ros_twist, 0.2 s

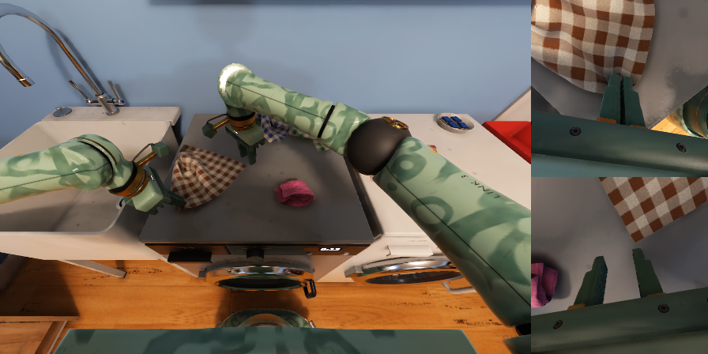R 551 54 914, 2 -3 -100, 74 67 0, 32. L 411 232 890, 21 -28 -94, -79 -62 1, 2. Base. Head 0 52. Camera 171 0 1297, 62 0 -78, 0 -100 0

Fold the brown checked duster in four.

right_twist: {linear: {x: 0.045, y: 0.104, z: -0.043}, angular: {x: -0.02, y: -0.04, z: 0.53}}
right_gripper: {position: 0.029}
left_twist: {linear: {x: 0.000, y: 0.000, z: 0.000}, angular: {x: 0.00, y: 0.00, z: 0.00}}
left_gripper: {position: 0.002}
cmd_vel: {linear: {x: 0.000, y: 0.000}, angular: {z: 0.00}}
head: {pan: 0.00, tilt: 0.00}
